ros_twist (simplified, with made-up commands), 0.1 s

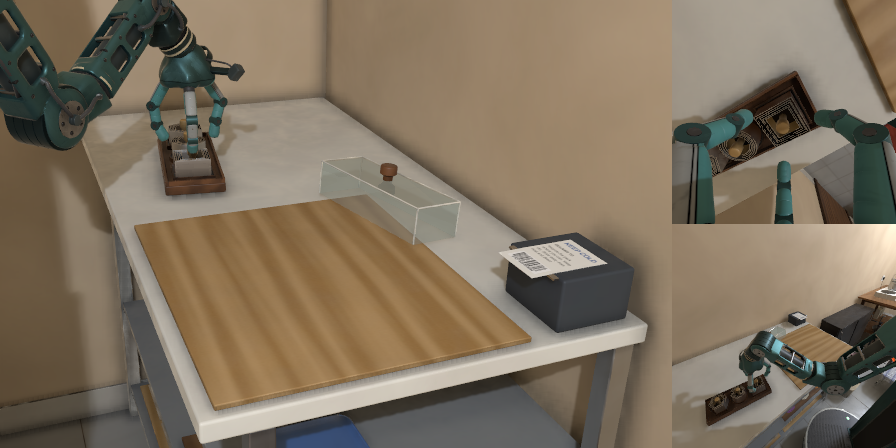R 551 -44 92, 0 0 -100, -92 39 0, 82, tips 0 -50 153, 42 24 152, -43 25 152. Camera -629 -808 541, 85 35 -40, 39 -92 2

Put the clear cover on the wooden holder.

twist: {linear: {x: -0.002, y: 0.001, z: 0.006}, angular: {x: 0.00, y: 0.00, z: 0.00}}
gripper: {position: 0.082}
thumb: {thumb_x: 0.000, thumb_y: 0.000, thumb_z: 0.000}
index: {index_x: 0.000, index_y: 0.000, index_z: 0.000}
middle: {middle_x: 0.000, middle_y: 0.000, middle_z: 0.000}
